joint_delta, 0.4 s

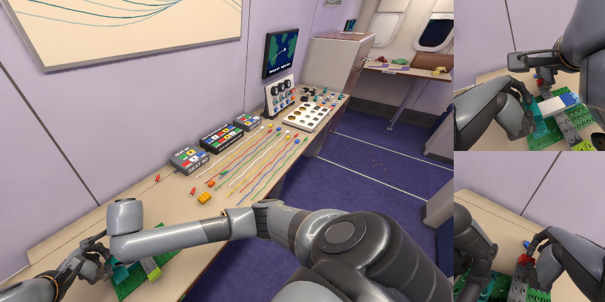R joints 35 26 -57 104 8 -83 74, 560 -1 827, 3 6 -100, 100 -9 3, 3, tips 17 31 107, 25 57 109, 6 45 63, -14 42 57. L joints 66 75 -101 135 17 -41 127, 462 66 859, -7 -50 -86, -99 -9 13, 2, tips 17 -33 107, 25 -60 108, 6 -44 75, -13 -40 66. Torso joints 621. Base. Head -38 38. Camera 116 -53 1389, 62 -49 -61, -62 -79 0

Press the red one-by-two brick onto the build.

R500497498497499499501497t504518491i499484489m500500501r500499500 L498494498494502500500502t500501503i500499501m500500500r500500500 E500500
